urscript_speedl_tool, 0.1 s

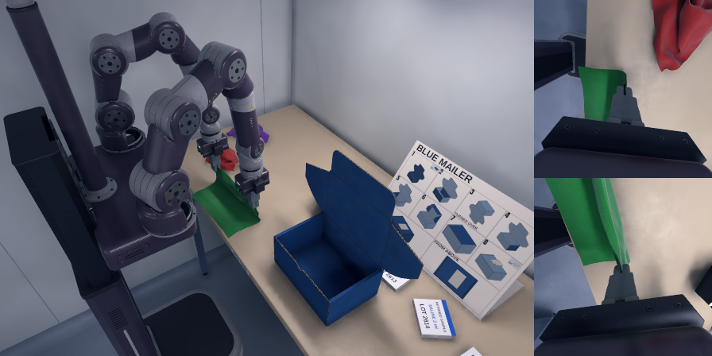R -65 862 874, 0 100 0, 82 0 57, 2. L -204 862 1059, -1 100 -1, 83 1 56, 2. Base. Camera 951, -2 66 75, 100 3 0

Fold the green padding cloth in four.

speedl(in_tool([-0.010, 0.085, 0.014, 0.01, 0.00, 0.05]), a=5) # right
rq_move(246) # right
speedl(in_tool([-0.005, 0.095, 0.013, -0.01, 0.03, 0.03]), a=5) # left
rq_move(245) # left
set_base([0.000, 0.000, 0.00])
